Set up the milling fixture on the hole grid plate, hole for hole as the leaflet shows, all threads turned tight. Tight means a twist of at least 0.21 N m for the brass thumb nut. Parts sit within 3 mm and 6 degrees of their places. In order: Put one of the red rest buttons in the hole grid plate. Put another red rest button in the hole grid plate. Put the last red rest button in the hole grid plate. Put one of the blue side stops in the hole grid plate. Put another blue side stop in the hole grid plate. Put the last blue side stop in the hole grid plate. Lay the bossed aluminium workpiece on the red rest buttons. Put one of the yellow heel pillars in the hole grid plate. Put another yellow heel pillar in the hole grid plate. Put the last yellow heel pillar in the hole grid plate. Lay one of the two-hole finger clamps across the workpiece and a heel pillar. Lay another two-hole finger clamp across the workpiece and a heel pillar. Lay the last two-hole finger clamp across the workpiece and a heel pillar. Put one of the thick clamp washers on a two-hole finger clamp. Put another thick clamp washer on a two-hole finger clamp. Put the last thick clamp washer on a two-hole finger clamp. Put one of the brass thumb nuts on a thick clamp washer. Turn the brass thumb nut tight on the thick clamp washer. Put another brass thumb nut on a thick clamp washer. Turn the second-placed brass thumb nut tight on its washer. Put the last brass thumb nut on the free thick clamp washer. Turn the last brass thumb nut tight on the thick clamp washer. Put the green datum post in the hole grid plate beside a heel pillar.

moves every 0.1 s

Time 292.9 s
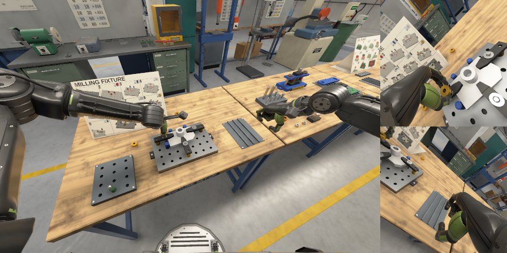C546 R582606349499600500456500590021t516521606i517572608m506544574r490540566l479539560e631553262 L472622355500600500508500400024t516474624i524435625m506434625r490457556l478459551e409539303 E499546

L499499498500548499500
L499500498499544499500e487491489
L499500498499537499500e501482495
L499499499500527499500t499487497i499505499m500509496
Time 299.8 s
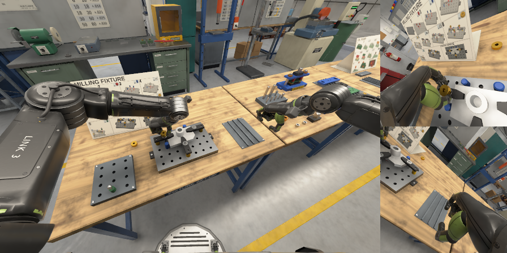C546 R582605349499600500456500590021t516521606i517572608m506544574r490540566l479539560e631553261 L471622355500600500582499443025t516472624i524433625m506432625r490460564l479460558e427550311 E499546

L499498499500552500500t499489497i499506498m500505498r500500497
L499498499500552500500t499488496m500506498r500500497l501500498
L498498499500552499500t499487496i499507498l501499498e460493481
L498498499500552499500r500500497l500499498
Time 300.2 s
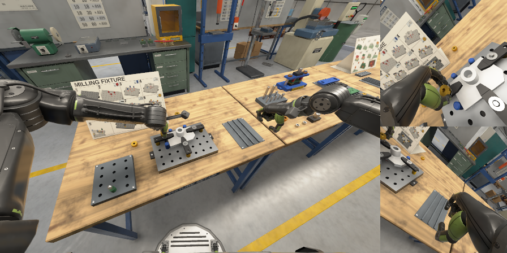C546 R582606349499600500456500590021t516521606i517572608m506544574r490540566l479539560e631553262 L472623354500600499516499401024t516472624i524434625m506432625r491460561l479460555e411545305 E499546

L498498499500551499500i499506499r500500497l500500498e466496479
L498498499500545499500l500500498
L498498499500539499500r500499497l500500498e486490488
L498499499500535499500e495485493
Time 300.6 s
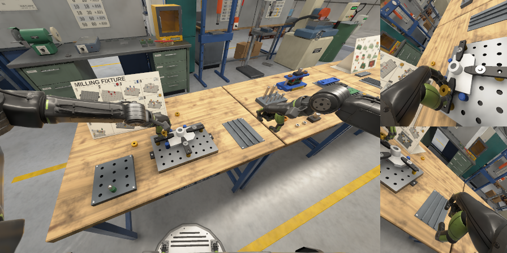C546 R582606349499600500456500590021t516521606i517572608m506544574r490540566l479539560e631553261 L472623354499600500451499413024t516472624i523433625m506432625r491459558l479460552e400542297 E499546

L498498500500530499500
L498498501500525499500t499488497i500507498r499499499l500499499
L498498501500523499500e494516499
L498499500500523499500e489532498
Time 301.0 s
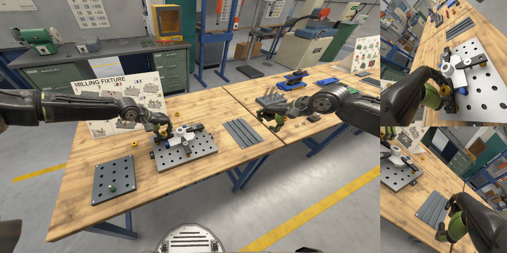C546 R582606349499600500456500590021t516521606i517572608m506544574r490540566l479539560e631553262 L471622354500600500422500438024t516472624i524434625m506432625r490458556l478459551e398542296 E499546

L498499500499527500500r500498499e491541499
Re499501503 L498499500499532500500e498545502
L499498500500535499500e505545504
L498499500500540499500e516538510
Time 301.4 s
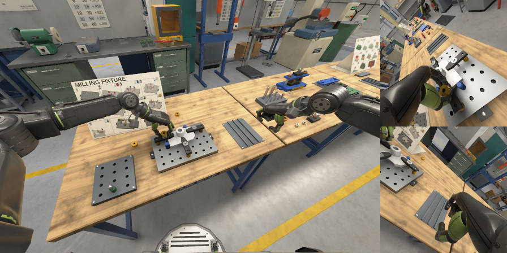C546 R582606349499600500456500590021t516521606i517572608m506544574r490540566l479539560e631554262 L471623354500600500401500483024t516472624i524434625m506432625r490457556l478459551e397561296 E499546

L498499500500547500500
L498499500499551500500
L499499500499553500500
L499499500499549500500e553497524
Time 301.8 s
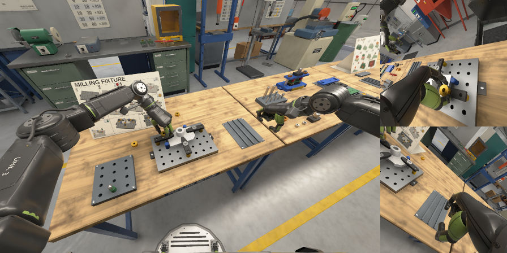C546 R582606349499600500456500590021t516521606i517572608m506544574r490540566l479539560e631553262 L470623354500600500417500556024t516472624i524434625m506432625r490457556l478459551e412568306 E499546

L499498500499542500500
L499498499500528500500
L500498499500512500500
L499498499500503501500
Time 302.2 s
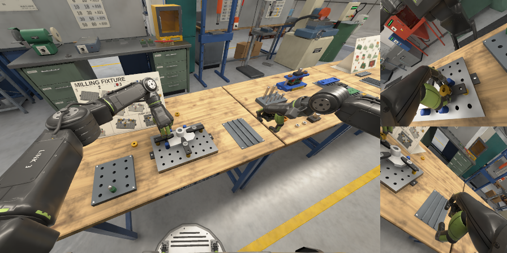C546 R582606349499600500456500590021t516521606i517572608m506544574r490540566l479539560e631553261 L470623354501600500440501580024t516472624i524434625m506432625r490457556l478459551e426567310 E499546

hold
hold
L500498499500498501500t500494498i499503499m500503499
L500498498500495501500t500501500i500499500m500499500
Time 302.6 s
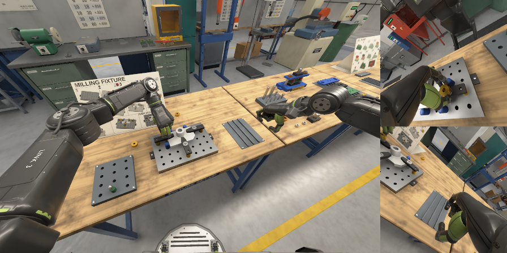C546 R582606349499600500456500590021t516521606i517572608m506544574r490540566l479539560e631553261 L470623354500600500439500579025t516473624i524433625m506431625r490457556l478459551e426566311 E499546

L500498498500487500500t500502500i500497500m500498500e487497496
L499498498500476500500t500503500i500497500m500497500
L498499498500465500500
L499500498500455500500m500499500e456500480
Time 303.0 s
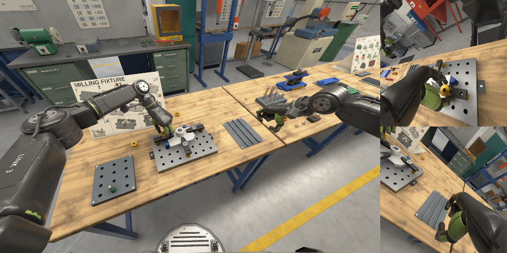C546 R582606349499600500456500590021t516521606i517572608m506544574r490540566l479539560e631553261 L470623354499600500412499547031t515476624i524430625m506428625r490457556l478459551e415566307 E499546

L499499498501449500500t500501500
L499499498501449500500t500501500i500499500r500501502l500501504
L500499498501453499500t500502500r500502506l500501503e469485479
L501499498501459499500r500502504l501503504
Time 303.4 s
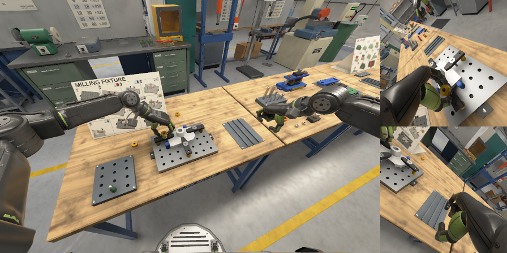C546 R582606349499600500456500590021t516521606i517572608m506544574r490540566l479539560e631554262 L471623354499600500403499475033t515477624i524429625m506428625r490458560l478460554e398563297 E499546

L500499499501464500500r500502506l501501504e488479492
L500500499500467500500r500501505l501501504
L500498499500469499500e500478499
L500498498500470500500l500500502
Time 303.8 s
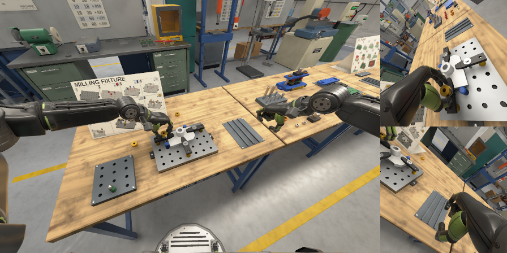C546 R582605349499600500456500590021t516521606i517572608m506544574r490540566l479539560e631553262 L471622354499600500426499432034t515478624i524429625m506428625r490460565l479461559e394552295 E499546

L500499498500470500500r500500501
L500499499501468500500
L500499500501464500500r500500501
L500499501501461500500
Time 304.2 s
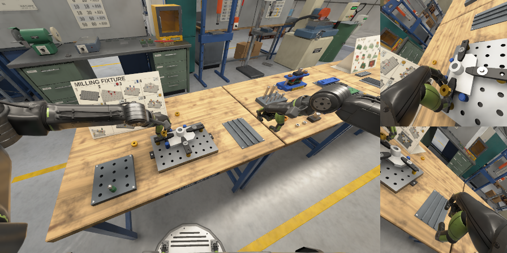C546 R582605349499600500456500590021t516521606i517572608m506544574r490540566l479539560e631553262 L472622354500600500469500405034t515478624i524429625m506428625r490460566l479461559e397551296 E499546

L500499500500456500500e524505518
L500499500500450500500
L500499500501447501500e540503524
L500500499500447501500
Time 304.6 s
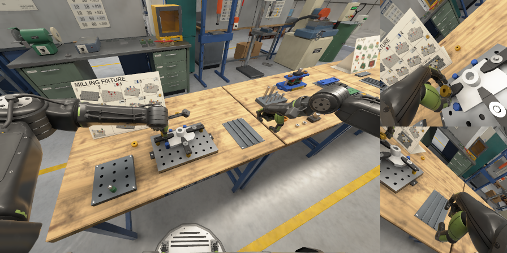C546 R582606349499600500456500590021t516521606i517572608m506544574r490540566l479539560e631553262 L472622355501600500542500409034t515478624i524429625m506428625r490460566l479461559e409553305 E499546

L500499499500447501500
L499499499500447501500e545511515
Re500500501 L498500498499447501500e545500513
L498500498499448500500e543493510
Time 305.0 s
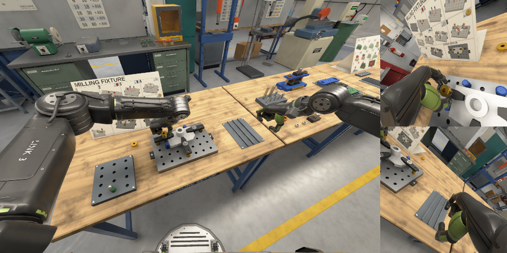C546 R582606349499600500456500590021t516521606i517572608m506544574r490540566l479539560e631553262 L471623355500600500595500467034t515478624i524429625m506428625r490460566l479461559e427556312 E499546

L499498499500454500500
Re500500500 L499498499500463501500e526504504
L498500498500479500500
L499499499500493500500
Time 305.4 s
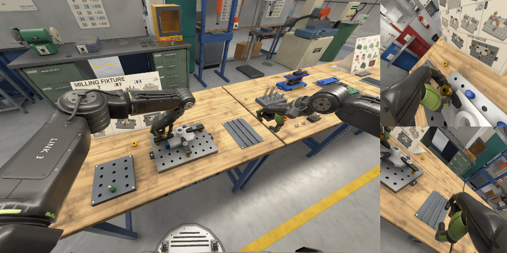C546 R582606349499600500456500590021t516521606i517572608m506544574r490540566l479539560e631553261 L471623355500600500599500512034t515478624i524429625m506428625r490460566l479461559e437556313 E499546

hold
hold
L499499499500503500500t500496500i499504500m500505500
L499499499500508500500
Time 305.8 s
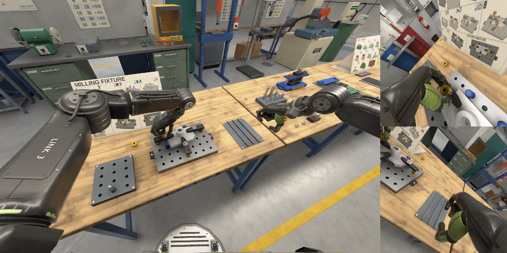C546 R582606349499600500456500590021t516521606i517572608m506544574r490540566l479539560e631553261 L471623355500600500600501509030t515476624i524431625m506431625r490460566l479461559e438556313 E499546

L498499499500518499500i500504500m500505500
L499499499500528499500t500497500i500504500m500499500e487488498
L500499499500540500500i500501500m500501500
L500498499500549500500t500492498i499502499m500504498r500500498l500500498
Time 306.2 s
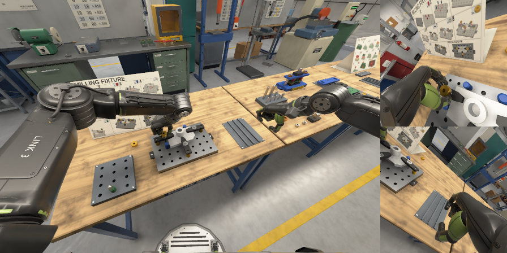C546 R582606349499600500456500590021t516521606i517572608m506544574r490540566l479539560e631553261 L471623355500600500592500460027t516474624i524433625m506431626r490460566l479461559e431551312 E499546

L499499498500552499500t500488497i499504499m500508497r500500497l501500497e465487490
L499499498500552499500t500488497i499505499
L498498498500552500500t499488497i499506499m500508498r500500497l501499497e461490484
L498499498500552500500r500500497
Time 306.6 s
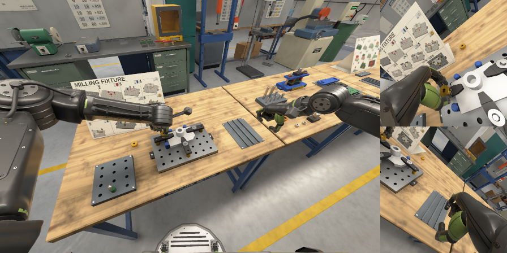C546 R582606349499600500456500590021t516521606i517572608m506544574r490540566l479539560e631553262 L472623354499600500535500406024t517473624i523434625m506433625r490460562l479460556e415546307 E499546

L498499498499552499500l500500498e462494479
L498499498499551499500t498488497r500500497l500500498
L497499499500545499500
L497499499500538499500r500499497l500499498e486489488
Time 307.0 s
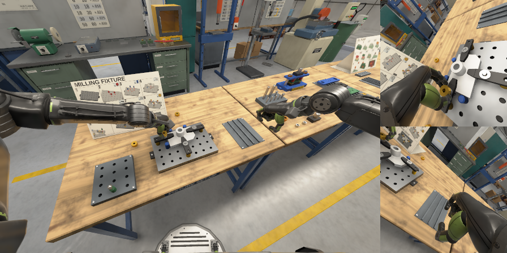C546 R582606349499600500456500590021t516521606i517572608m506544574r490540566l479539560e631553262 L472622354499600500463500407024t517472624i523434625m506433625r490460559l479460553e401544298 E499546

L497499499499534499500
L497499499499530499500e500488497
L497499500500525499500t498488497r499499498l500499499
L498499500500523499500e493518499
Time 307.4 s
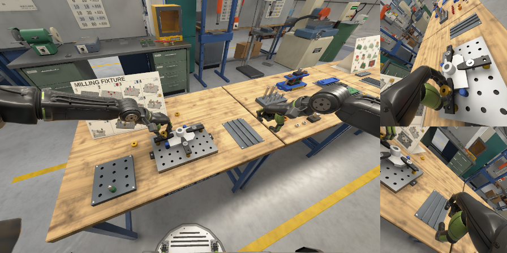C546 R582606349499600500456500590021t516521606i517572608m506544574r490540566l479539560e631553261 L471623354499600500427500432024t517473624i523434625m506433625r490459557l478459552e399539296 E499546

L498499500500523499500e489532498
L497500500499527500500e492539499
Re500499501 L498500500499532500500t498488496r500498499l500500499e497545503
L498499500499534499500e506544506
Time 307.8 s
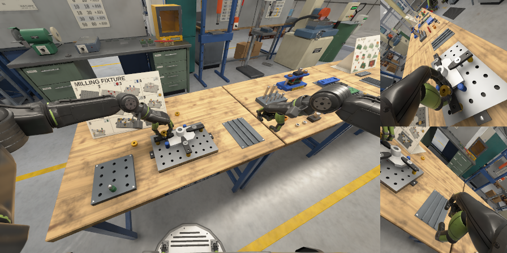C546 R582605349499600500456500590021t516521606i517572608m506544574r490540566l479539560e631554262 L471622354499600500405499469024t516473624i523434625m506433625r490457556l478459551e396555296 E499546

L497500500499539499500e516538510
L497500500500547500500
L498499501500552500500
L498499501499553500500
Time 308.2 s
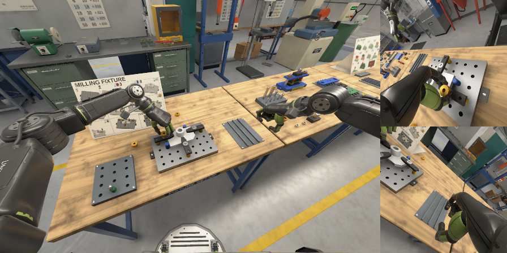C546 R582606349499600500456500590021t516521606i517572608m506544574r490540566l479539560e631553262 L471623354500600501408500539024t516472624i523434625m506432625r490457556l478459551e407567303 E499546

L499499500499549500500t497489497i500506498e552497524
L499499500499542500500
L499498500499528500500
L500498500500512501500
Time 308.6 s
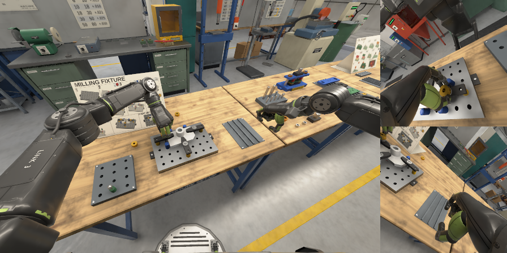C546 R582606349499600500456500590021t516521606i517572608m506544574r490540566l479539560e631553261 L470623354501600500440501580024t516472624i524434625m506433625r490457556l478459551e425566310 E499546

hold
L499498499
hold
Li499504499
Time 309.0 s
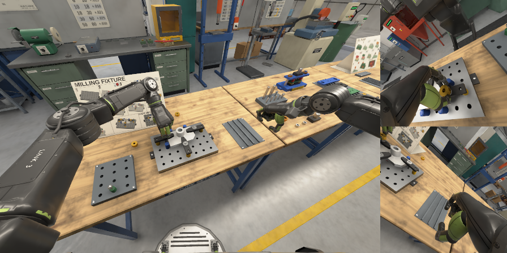C546 R582606349499600500456500590021t516521606i517572608m506544574r490540566l479539560e631553262 L470623354500600500441500581024t516472624i524435625m506432625r490457556l478459551e426566311 E499546

L500498499500498500500t499495499i499502500m500504499
L500498499500495500500t500501500i500499500m500499500
L500499499500487500500t500502500i500498500m500498500e488497496
L500499499500476500500t500503500i500497500m500497500
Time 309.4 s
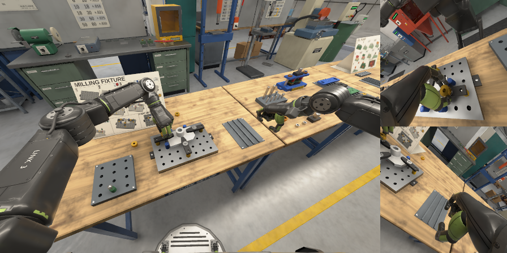C546 R582606349499600500456500590021t516521606i517572608m506544574r490540566l479539560e631553261 L470623354500600500430500571028t516475624i524432625m506431626r490457556l478459551e423566310 E499546

L499499499500464501500
L499499498500454501500t500501500
L499499497501449500500m500499500r500501501l500500501e454496477
L499499498501449499500i500499500r500502502l500501502
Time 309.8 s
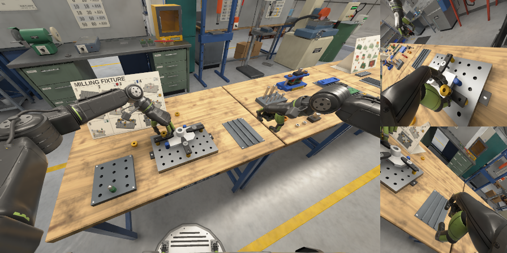C546 R582605349499600500456500590021t516521606i517572608m506544574r490540566l479539560e631553261 L471623354499600500400499509031t516476624i524431625m506429626r490457556l478459551e405565302 E499546

L500499498501453499500t500501500r500501504l500501503e470483481
L500499499501459500500i500499500r500501503l501503503
L500499499500464500500i500499500r500501506l501501505
L500499499500467500500r500501505
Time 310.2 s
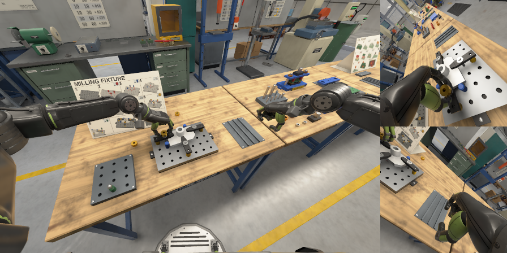C546 R582604349499600500456500590021t516521606i517572608m506544574r490540566l479539560e631553262 L471622354499600500413499451033t515477624i524430625m506428626r490459562l478461556e395556295 E499546

L500499499501469500500r500501505l501500503e500478499
L500499499501470499500r500500502
L500499498500470499500r500500502l500500502
L500499498500468500500
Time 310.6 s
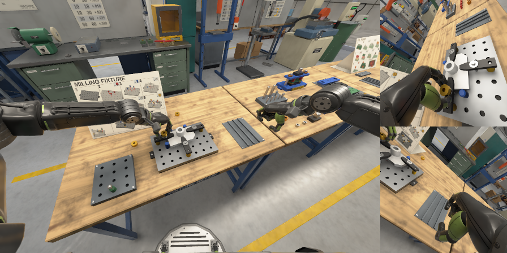C546 R582605349499600500456500590021t516521606i517572608m506544574r490540566l479539560e631553262 L471622354500600499443500417033t515477624i524429625m506428626r490460565l479461559e395550295 E499546

L500498500500465501500e512501510
L500499500501461500500
L501499500501455500500e522505517
L500500500500450500500
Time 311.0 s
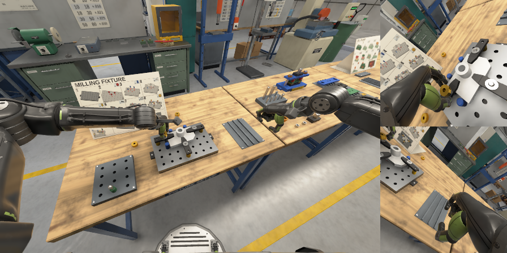C546 R582606349499600500456500590021t516521606i517572608m506544574r490540566l479539560e631553262 L472623354501600500503500400033t515477624i524429625m506428626r490459566l478461559e401552300 E499546

L500499500500448501500e540504524
L500499500501447501500
L499499499500447501500
L499500499499447501500e544511517
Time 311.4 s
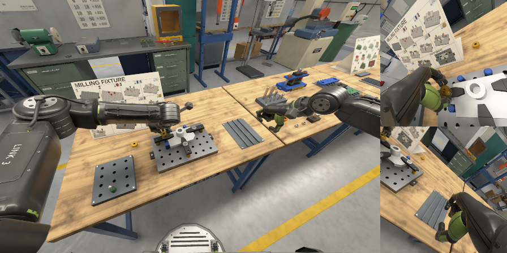C546 R582606349499600500456500590021t516521606i517572608m506544574r490540566l479539560e631553262 L471623355501600500574500433033t515477624i524429625m506428626r490459566l478461559e418556309 E499546

Re500502500 L498500498499446501500e545499514
Re500502501 L498499498500448501500e543493510
L499498499500454500500
Re500500500 L499499499500463500500e526504504
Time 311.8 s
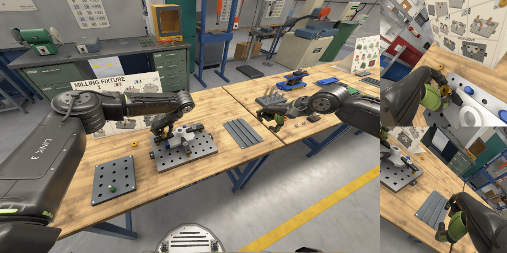C546 R582606349499600500456500590021t516521606i517572608m506544574r490540566l479539560e631554261 L471623355500600500600500500033t515477624i524429625m506428626r490459566l478461559e434556313 E499546

L498499498500479500500
L499498499500493500500
hold
hold
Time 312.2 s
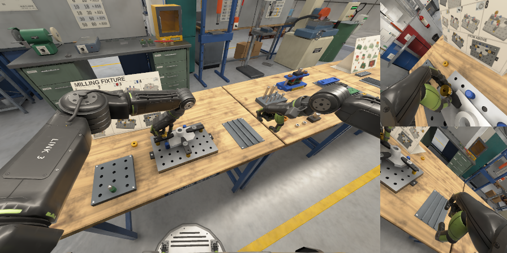C546 R582606349499600500456500590021t516521606i517572608m506544574r490540566l479539560e631554261 L471623355500600500599500512033t515477624i524429625m506428626r490459566l478461559e438556313 E499546

L499499499500503500500t500497500i500504500m500506499
L499499499500508500500
L499499499500518500500i500504501m500506500
L499499499500528499500t499500501i500505500m500499500e487488498
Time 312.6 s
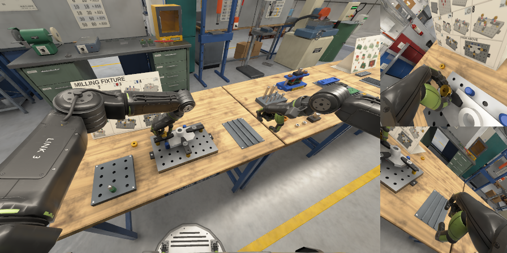C546 R582606349499600500456500590021t516521606i517572608m506544574r490540566l479539560e631554261 L471623355500600500600500492027t516475624i524433626m506432626r490459566l478461559e436555313 E499546

L499499499500539499500t500498500i499501500m500501500
L500499499500548500500t500492499i499502499m500504498r500500498l501500498
L500499498500552500500t501487497i499505498m500507498r500500497
L499499498499552500500t500488497i499506498l501499497e463487487
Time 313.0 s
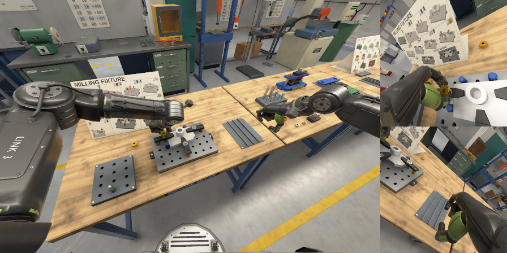C546 R582606349499600500456500590021t516521606i517572608m506544574r490540566l479539560e631554261 L472623355500600500569500427025t517473624i524434625m506433625r490459564l479461557e423549310 E499546

L498499498499552499500t499487496i499508498m500509497r500500497
L498499498500552499500r500500497l501500498e460492481
L498499498500553499500t498487497l500500498
L498499498500551499500r500500497l500500498e466496479
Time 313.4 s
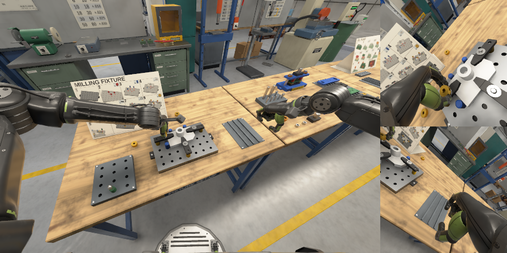C546 R582606349499600500456500590021t516521606i517572608m506544574r490540566l479539560e631554261 L472623354500600500495500400024t517473624i524435625m507433625r490460561l479460555e406545302 E499546

L497499498500545499500
L497499498499539499500i499506499r500499497l500499498e488489489
L497499499499534499500
L497499499500529499500
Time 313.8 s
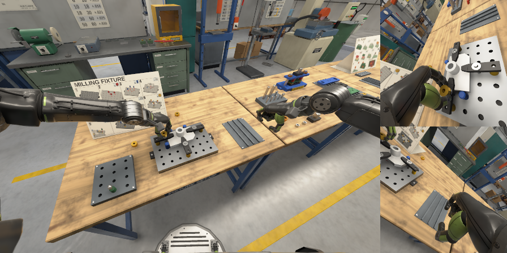C546 R582606349499600500456500590021t516521606i517572608m506544574r490540566l479539560e631554261 L472623354499600500441499419024t516473624i524435626m507433625r490459558l479459553e399541297 E499546

L497499500500525499500i499507498r500499498l500499498
L497499500500523500500e494515499
L498499500500523500500e491529499
L497500500499527499500e492539499
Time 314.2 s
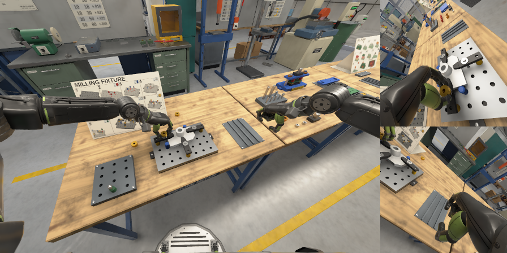C546 R582605349499600500456500590021t516521606i517572608m506544574r490540566l479539560e631553262 L471623354499600501416500446024t516473624i524435625m507433625r490458556l478458551e397546296 E499546

Re500499501 L497499500499531499500e497545503
L498499500499534499500e506544506
L497500500499540499500e517538511
L497499500499547500500
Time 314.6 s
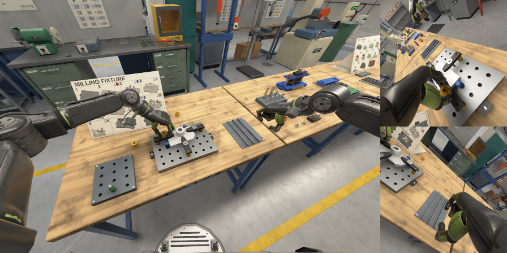C546 R582605349499600500456500590021t516521606i517572608m506544574r490540566l479539560e631554262 L471623354500600501400500501024t516473624i524435625m507433625r490458556l478458551e399564298 E499546

L497500501499551500500
L498500501499552500500
L498499500499548500500t497488496i499506498r499499500e552498525
L499499500499542500500
